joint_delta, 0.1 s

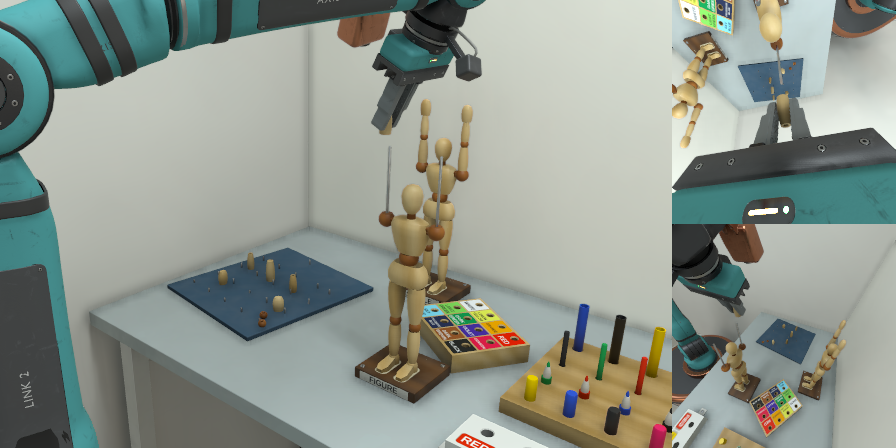R joints 19 -6 90 26 105 -106, 548 -71 393, -1 44 -90, -100 -3 0, 17. Camera -200 -627 577, 71 61 -34, 66 -75 2

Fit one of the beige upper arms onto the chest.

R511499503493502490484
